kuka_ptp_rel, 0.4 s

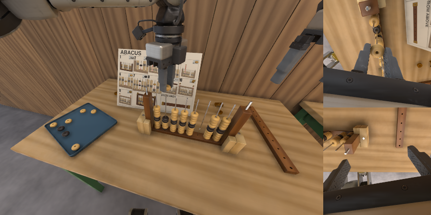R joints 141 64 -111 101 -63 111 -142, 370 -330 286, 0 0 -100, 0 -100 0, 110. L joints 121 10 -100 81 -59 91 -59, 425 -8 231, 0 0 -100, 79 -62 0, 26. Torso joints 319. Base. Head 1 41. Camera 124 2 400, 76 2 -66, 2 -100 0

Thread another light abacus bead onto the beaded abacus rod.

L: PTP_REL {A1 -2.52, A2 0.58, A3 -1.43, A4 3.09, A5 -2.31, A6 -3.37, A7 1.52}
L: GRIP(17.1)
